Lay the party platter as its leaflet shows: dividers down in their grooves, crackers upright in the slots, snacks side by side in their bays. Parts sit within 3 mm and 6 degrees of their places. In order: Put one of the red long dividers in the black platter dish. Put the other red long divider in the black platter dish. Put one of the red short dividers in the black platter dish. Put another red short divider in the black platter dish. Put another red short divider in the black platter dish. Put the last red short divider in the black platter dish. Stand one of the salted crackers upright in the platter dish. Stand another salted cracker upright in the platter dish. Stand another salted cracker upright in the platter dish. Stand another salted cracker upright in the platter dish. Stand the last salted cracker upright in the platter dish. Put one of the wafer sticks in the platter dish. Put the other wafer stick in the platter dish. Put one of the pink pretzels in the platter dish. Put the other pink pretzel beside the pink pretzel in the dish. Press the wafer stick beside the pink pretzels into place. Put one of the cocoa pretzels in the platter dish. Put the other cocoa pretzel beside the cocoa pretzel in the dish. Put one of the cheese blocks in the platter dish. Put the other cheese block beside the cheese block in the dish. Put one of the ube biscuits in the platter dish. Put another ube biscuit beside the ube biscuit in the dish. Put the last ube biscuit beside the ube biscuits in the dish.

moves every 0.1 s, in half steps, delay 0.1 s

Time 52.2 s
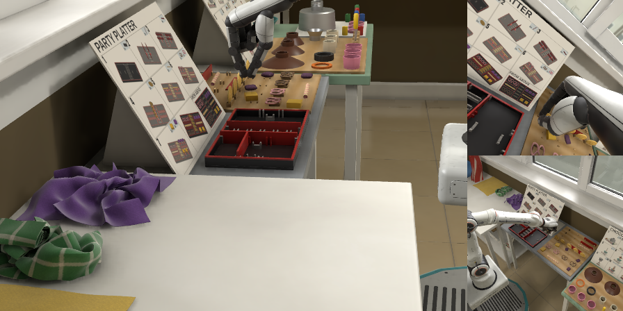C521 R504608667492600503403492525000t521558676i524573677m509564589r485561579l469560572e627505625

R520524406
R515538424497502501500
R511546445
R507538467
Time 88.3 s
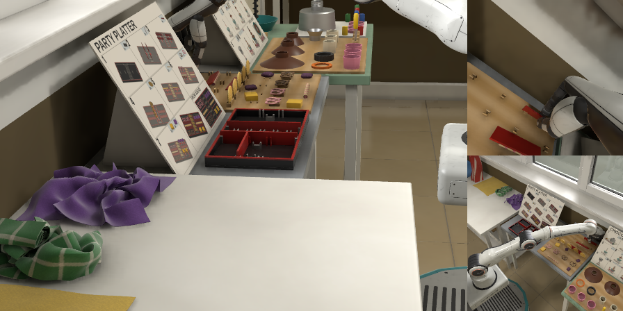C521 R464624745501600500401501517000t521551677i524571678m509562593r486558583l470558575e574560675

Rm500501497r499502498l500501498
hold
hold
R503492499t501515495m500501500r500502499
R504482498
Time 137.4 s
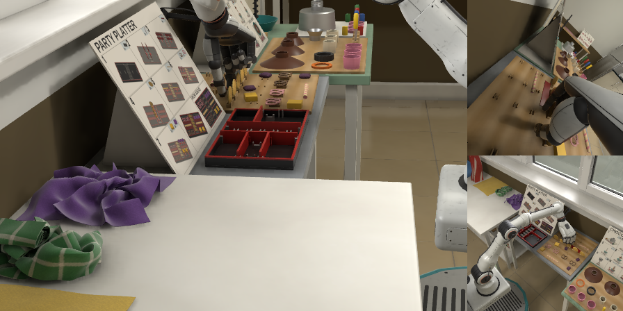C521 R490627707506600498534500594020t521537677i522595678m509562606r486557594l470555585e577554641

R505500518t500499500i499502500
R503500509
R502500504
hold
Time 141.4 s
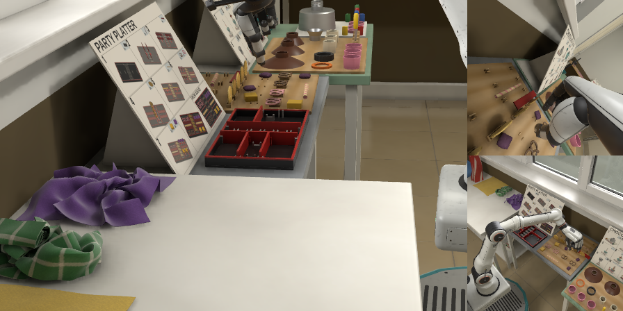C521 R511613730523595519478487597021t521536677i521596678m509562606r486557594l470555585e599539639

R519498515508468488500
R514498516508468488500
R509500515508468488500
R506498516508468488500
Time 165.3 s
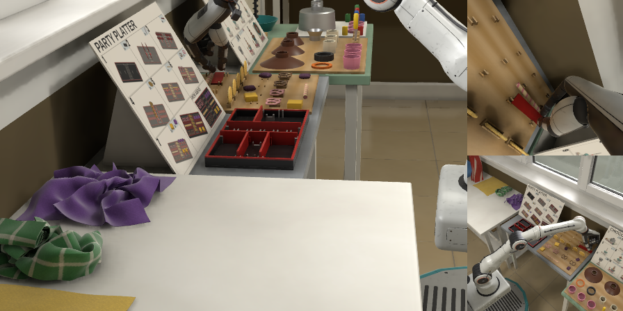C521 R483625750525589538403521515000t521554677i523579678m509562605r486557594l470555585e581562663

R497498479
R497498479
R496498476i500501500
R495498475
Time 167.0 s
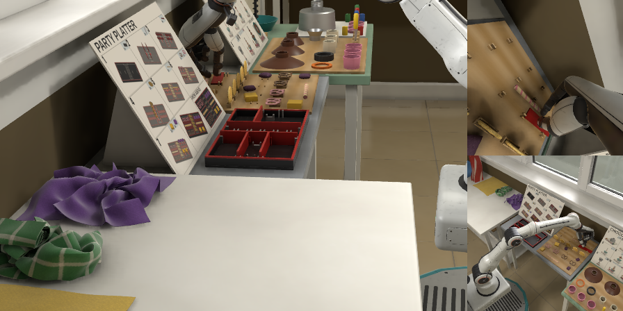C521 R480626737525589538403521515000t521554677i523580678m509562605r486557594l470555585e582556656

R499498476
R500496474
R498496473501500498500
R500500474
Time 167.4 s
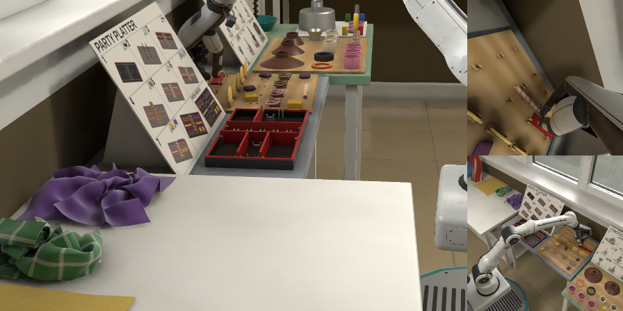C521 R479625732525589538403521515000t521554677i523579678m509562605r486557594l470555585e584553653

R499500476i500501500
R499498476
R500496478
R501486487
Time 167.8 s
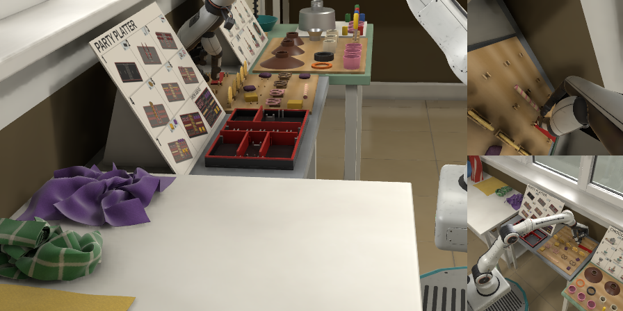C521 R479625726526588539404522515000t521554677i523579678m509562605r486557594l470555585e584552650

R502478494
R502472501
R501474506
R502484504
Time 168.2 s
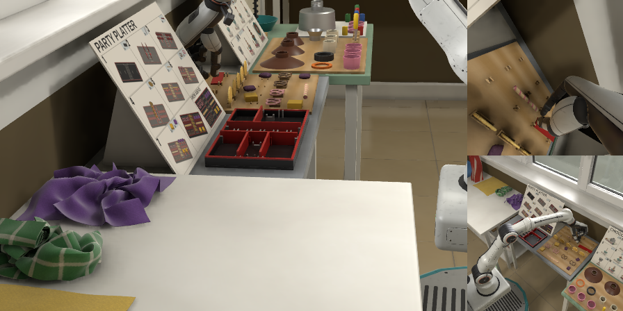C521 R479622725526589539403522515000t521554677i523580678m509562605r486557594l470555585e585551649

hold
R502498501
hold
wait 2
R507496507493504503500
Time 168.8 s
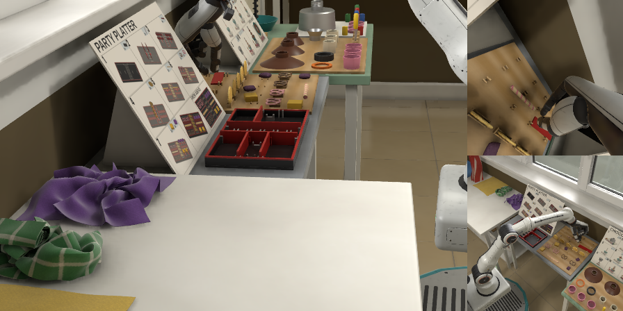C521 R479620726526589539404522515000t521554677i523580678m509562605r486557594l470555585e585551649

R515494517487508506500
R523494527480510509500
R526494533476514511500
R530492538474516512500
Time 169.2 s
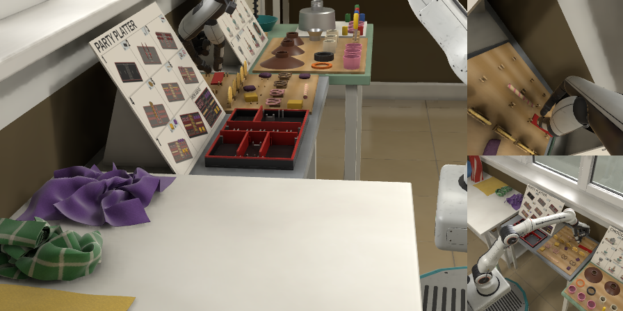C521 R481619728524592530404520517000t521554677i523580678m509562605r486557594l470555585e586552652

R532492539472516513500
R532494539472518513500
R529498536474516512500
R528512527478512508500
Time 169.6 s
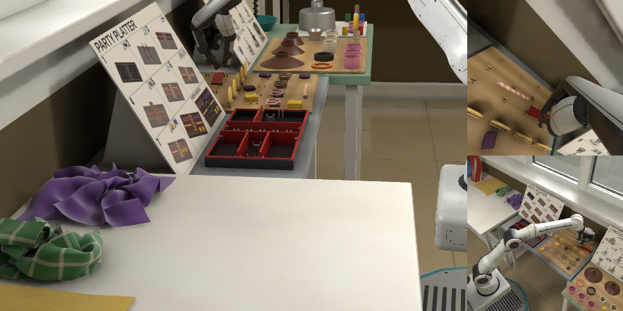C521 R487618735518598508405515526000t521554677i523580678m509562605r486557594l470555585e588554660

R524522518485510505500
R516528508493506503500
R509524501
R506510499
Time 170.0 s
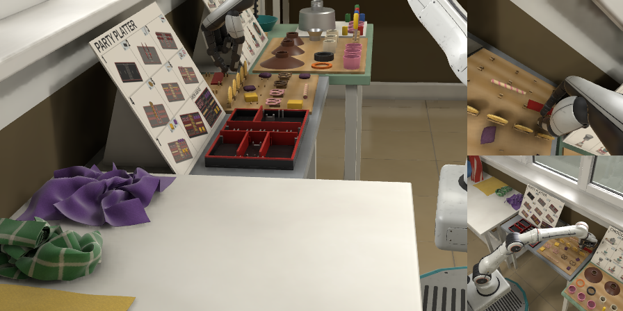C521 R492623739513599494406514531000t521554677i523580678m509562605r486557594l470555585e590556665

hold
hold
hold
hold
R499504497
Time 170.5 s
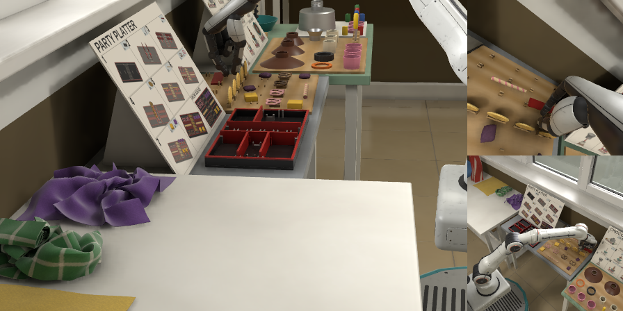C521 R492625739513599495406514531000t521554677i523580678m509562605r486557594l470555585e591555664

R498510496498500499500
R495510497
R491504499
R487498501
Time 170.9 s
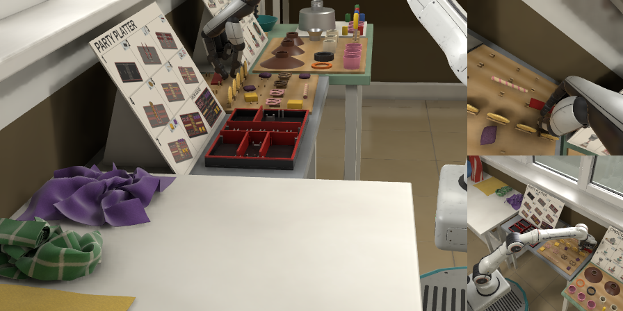C521 R491627739514599494406515531000t521554677i523579678m509562605r486557594l470555585e590556665

R487498501
R490498501
R491498499
hold
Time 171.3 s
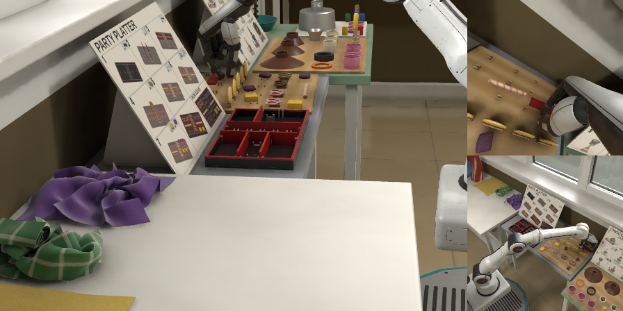C521 R489627739514599494406515531000t521554677i523579678m509562605r486557594l470555585e588559666

R498496499
R503488499
R504476498
R501462498
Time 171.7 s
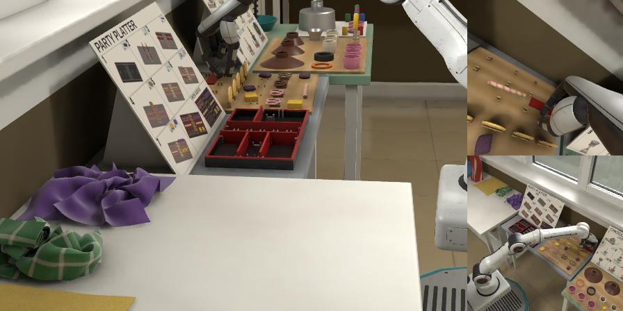C521 R488625739514599494406515531000t521554677i523579678m509562605r486557594l470555585e587559666

R497458501
R498472499
hold
hold
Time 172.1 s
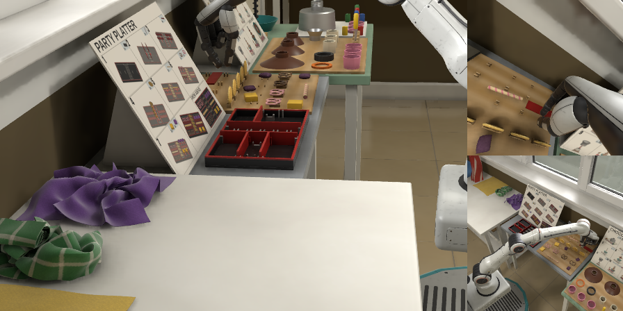C521 R488619739514599494406515531000t521554677i523579678m509562605r486557594l470555585e587560667

hold
hold
R489488502503492507500
R478478505504484512500
R475472505504482517500
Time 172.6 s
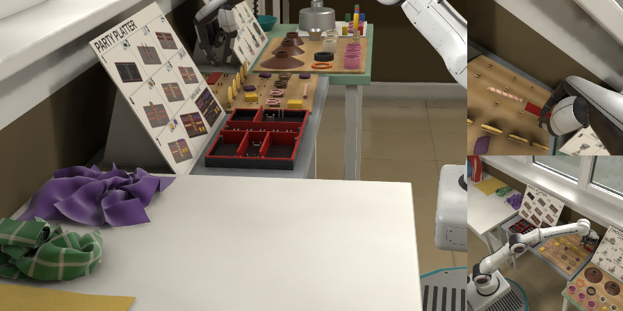C521 R486617740511599496405512528000t521554677i523579678m509562605r486557594l470555585e587560667

R475474505504484517500
R482478505502488511500
R491488503500492507500
R497494501
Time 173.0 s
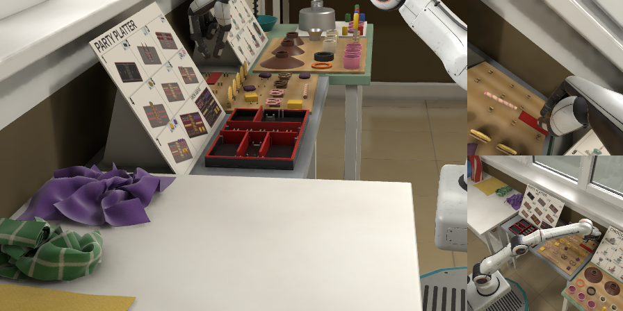C521 R480613741502600499401502517000t521554677i523579678m509562605r486557594l470555585e586563669

hold
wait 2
Rt500498500i499503501
Rt500483503i498520504
R501498498502500501500t499459504i497545503
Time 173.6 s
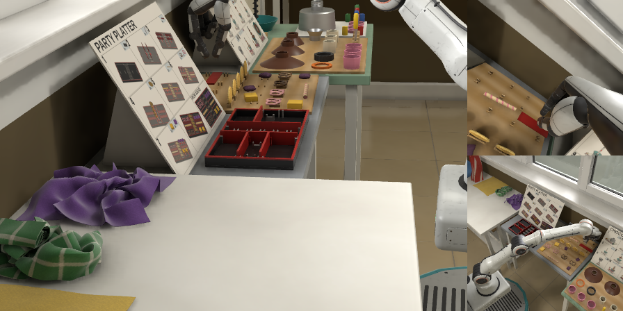C521 R480613741501600498401501516000t521553677i523581679m509562605r486557594l470555585e586563670

Rt500444501i497555499
Rt501447495i500548494
hold
R501496498
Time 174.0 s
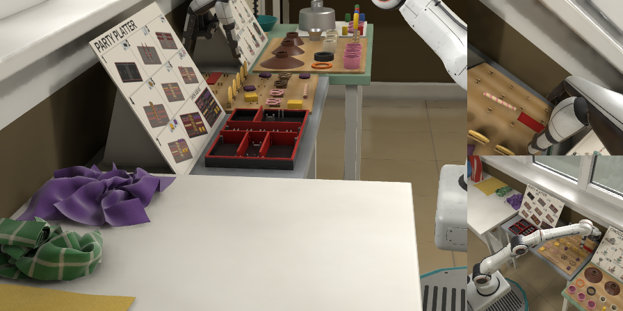C521 R480613741500600499401501516088t522492677i520642678m509562605r486557594l470555585e586563669

Ri501503499
Ri501501500
hold
hold
Rt500509502i500491502
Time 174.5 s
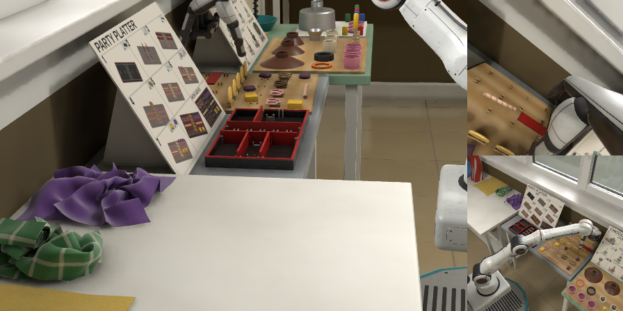C521 R480613741500600499401501516099t522484675i522648676m509562605r486557594l470555585e586563669

Rt500514502i500485502
Rt500517501i500483501
Rt500513500i500487500
Rt499511500i499488500
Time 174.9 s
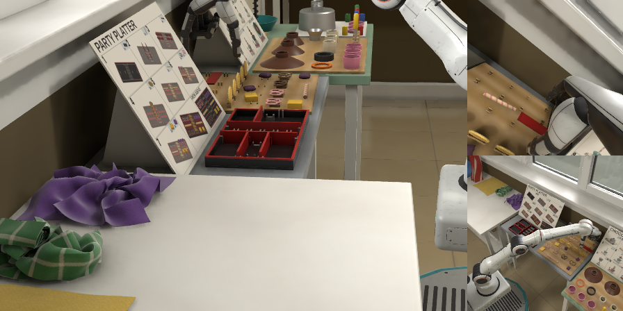C521 R480613741500600499401501516075t522500677i522631678m509562605r486557594l470555585e586563669

Rt499512500i499487500
Rt500514500i500487500
Rt500511500i500488494
Rt501509497i501488486
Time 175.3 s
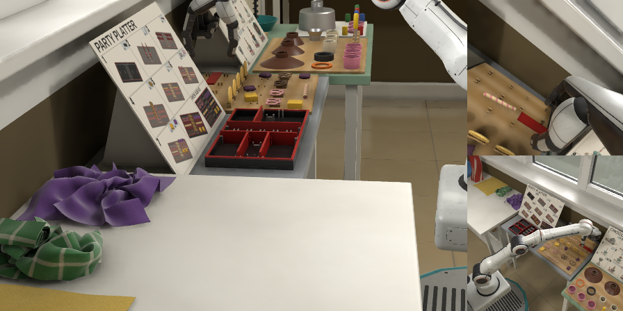C521 R480613741500600499401501516052t521515677i521616678m509562605r486557594l470555585e586563669

Rt500509491i502488480
Rt501510483i502490485
Rt501507485i501497492
Rt500503491i500497498
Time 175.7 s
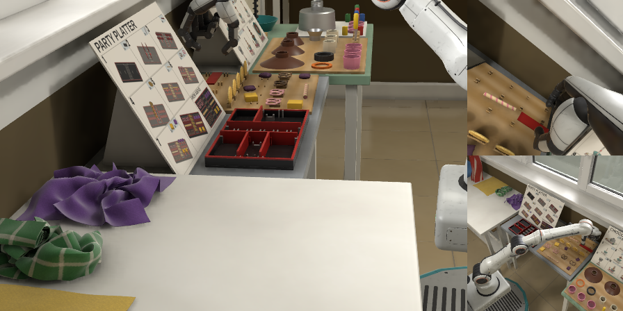C521 R480613741500600499401501516031t523528664i523600657m509562605r486557594l470555585e586563669

Rt501505493i501497499
hold
Ri500498500
Rt501502499
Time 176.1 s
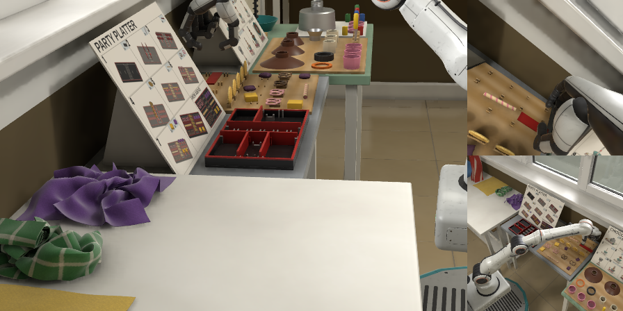C521 R480613741500600499401501516024t524534655i524597656m509562605r486557594l470555585e586563669

Rt500502500
Rt500503500
Rt500502500
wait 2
R502522504
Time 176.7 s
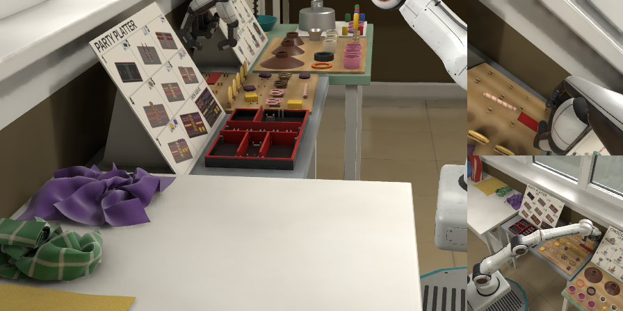C521 R480613741500600499401501516021t524537655i524596656m509562605r486557594l470555585e586563669

R502546508
R502562511
R503558509
R505546508
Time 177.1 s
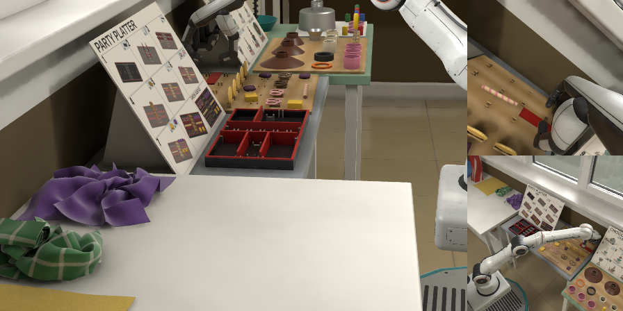C521 R480623743501600499401501516021t524537655i524596656m509562605r486557594l470555585e586563670

R504530505
R502512501
hold
R501498498
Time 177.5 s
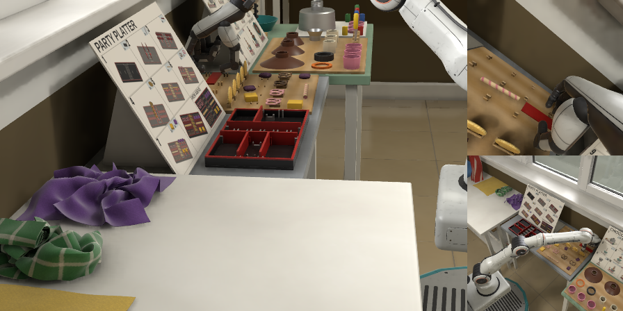C521 R480629744500600499401501516021t524537655i524596656m509562605r486557594l470555585e586564671

hold
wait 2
R502508501
R503520499499500502500
R501522498
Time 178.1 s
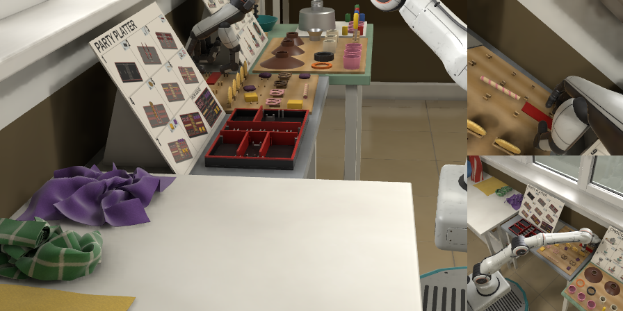C521 R481630744500600499401500516021t524537655i524596656m509562605r486557594l470555585e586564671

R501514498
R501506498
hold
hold
R503500499t500504500i500496501
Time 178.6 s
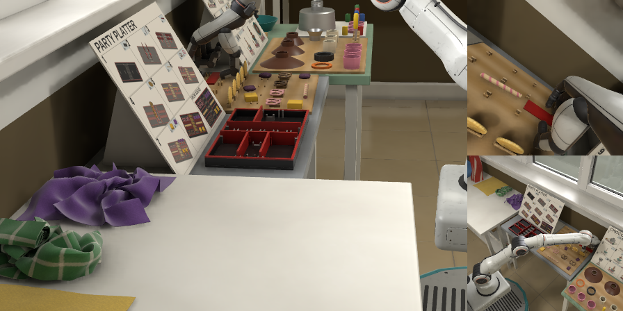C521 R480633744500600499401500516021t524537655i524596656m509562605r486557594l470555585e586564671

hold
Rt500504500i500495500
R501500498t501503500i501495500
Ri501495500
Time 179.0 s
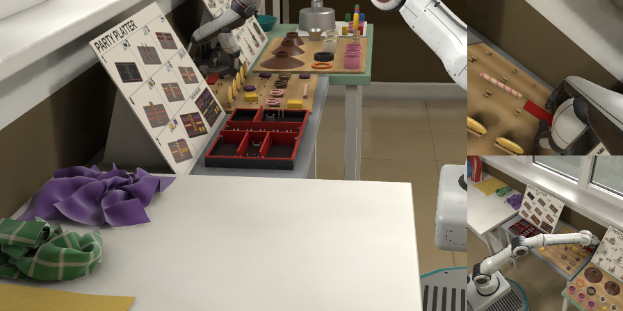C521 R480633744500600499401500516015t524541655i524592656m509562605r486557594l470555585e586564671

Rt500502500i500495500
Rt500502500i500495500
Rt499503500i500496500
Rt500503500i501496501
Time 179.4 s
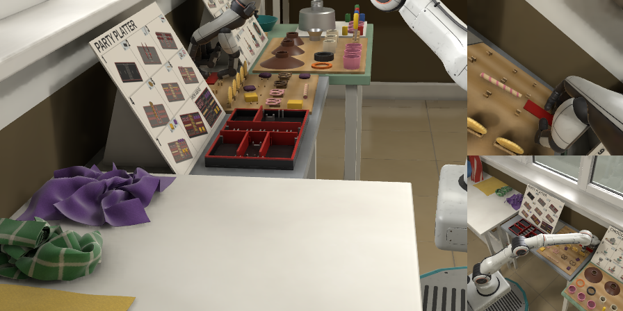C521 R480633744500600498401500516010t524543655i525587656m509562605r486557594l470555585e586564671

Rt500500499i500499499
R503498499t500503498i500497498m500500496r500500496l500501497
R501496498i500497498m500499495l501501496
R501488498t501505499i501496499r500500496
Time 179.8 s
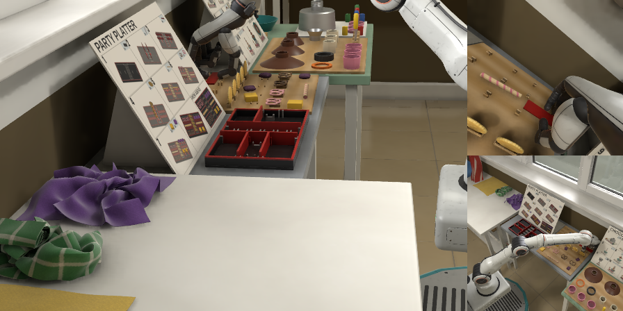C521 R481633744500600498401500516010t524543655i525586656m509562603r486557592l470556583e586564671

R501484498m500500495r500500496l501501496
R501480498m500500495r500500496
R501480498t500504498r500500496l500501497
R501486498m500500496r500501496l500501497
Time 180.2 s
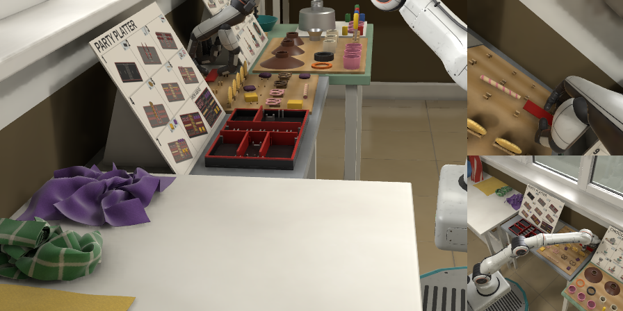C521 R481630744500600499401500516009t525543655i525586657m509561597r486557587l470557578e586564671

hold
Rm500501497r499501497l500501497
hold
Rm500502498r499502498
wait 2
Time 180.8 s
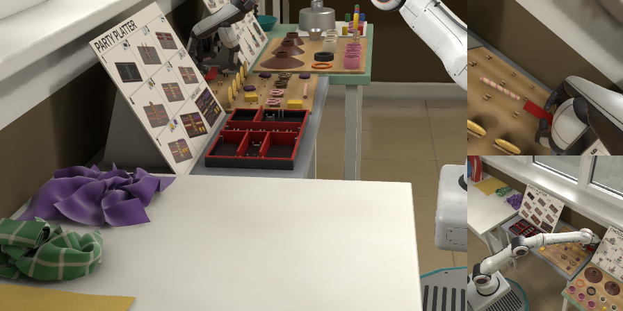C521 R481629744500600498401500516010t524543655i525586657m509563592r486559582l469558574e586564671

R490496494497498493500
R479496489495498490500
R477500488495498490500
R484498492497498491500
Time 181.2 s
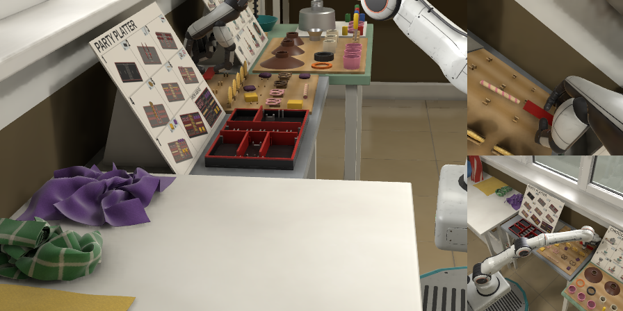C521 R478629743505600496401505515010t524543655i525586657m509564592r485560582l469558574e583569673

R486496496497500493500
R487498494497500493500
R491500492e466590523
R498502492498500496500e481562511
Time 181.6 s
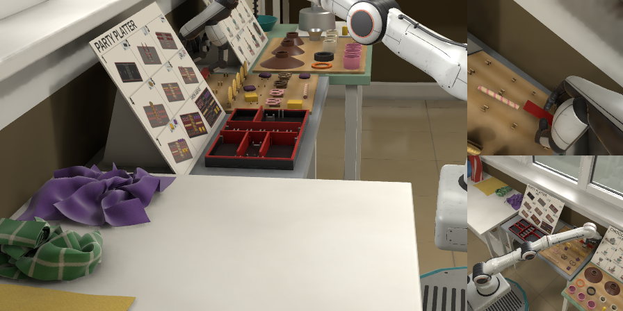C521 R475629742510599494402511514010t524543655i525586657m509564592r485560582l469558574e576583677

hold
hold
hold
hold
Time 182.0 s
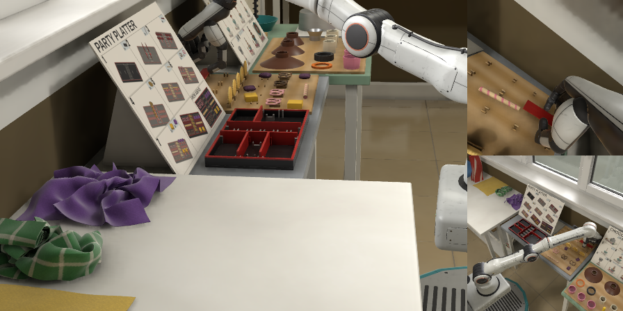C521 R475629742511599493402512515010t524543655i525586657m509564592r485560582l469558574e573591678

hold
hold
R501498498e500494500
Re506474494
R501498498e510460492
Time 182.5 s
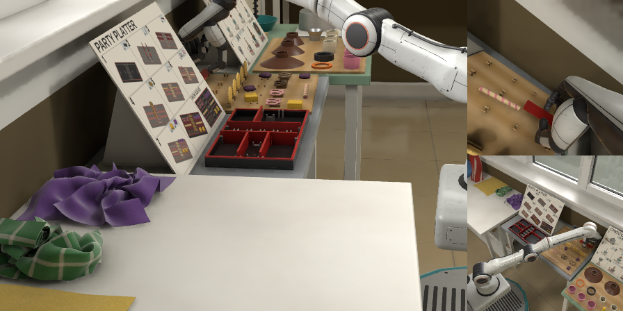C521 R475629742511599493402512514010t524543655i525586657m509564592r485560582l469558574e573590678

Re507458493
Re506462494
Re506462494
Re506462494
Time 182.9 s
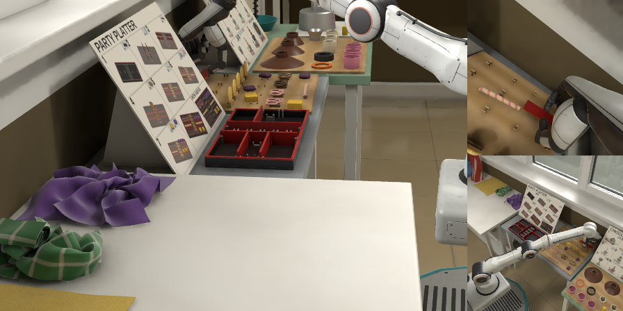C521 R475629741512599493402512514010t524543655i525586657m509564592r485560582l469558574e575582677

Re505462496
Re505462496
Re504462498
Re504462498
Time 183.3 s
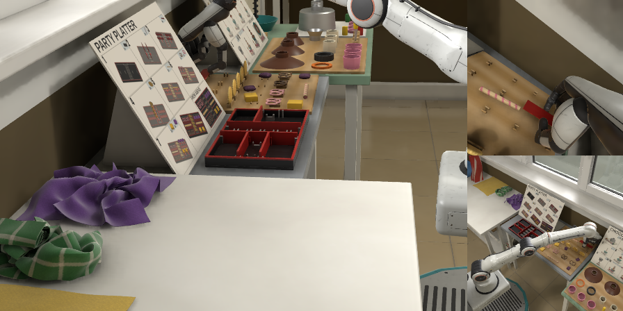C521 R475629741512599493402512514010t524543655i525586657m509564592r485560582l469558574e576574676

R500498500e504462498
Re503462499
Re501462498
Re501464498
